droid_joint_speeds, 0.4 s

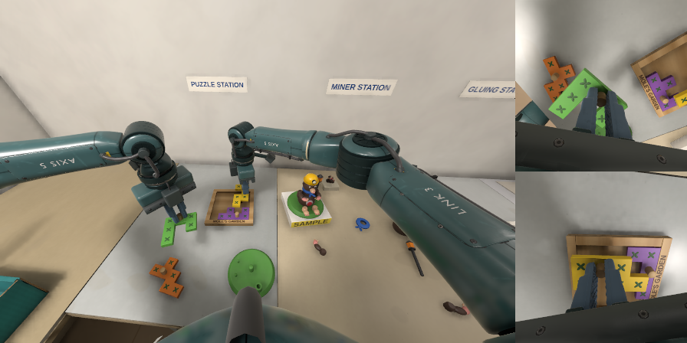R joints 89 -1 -100 52 -85 81 -49, 557 19 67, 1 0 -100, -98 -20 -1, 11. L joints 97 50 -95 117 -86 88 -71, 400 182 134, 1 -1 -100, 67 -74 1, 12. Torso joints 329. Base. Camera 116 -4 489, 79 -4 -62, -5 -100 0

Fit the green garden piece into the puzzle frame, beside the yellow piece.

[-0.02, 0.00, -0.01, -0.01, -0.01, -0.02, 0.00, 1.00, 0.00, 0.00, 0.00, 0.00, 0.00, 0.00, 0.00, 1.00, 0.000, 0.000, 0.000, 0.000]
